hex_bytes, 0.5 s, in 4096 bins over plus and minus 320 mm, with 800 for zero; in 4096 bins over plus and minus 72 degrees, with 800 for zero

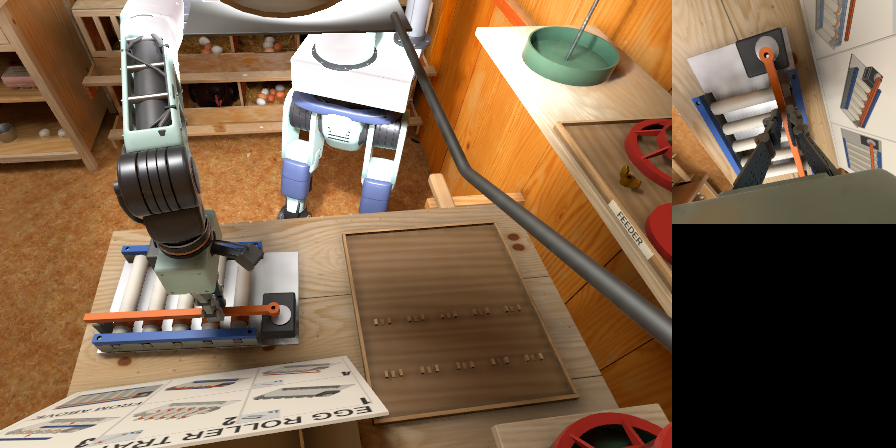R -170 583 293, 0 100 0, 7 0 -100, 11. Base. Camera 662, 3 78 62, 100 -4 0

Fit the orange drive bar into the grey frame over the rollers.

8007FF84A800800804FFF800800800
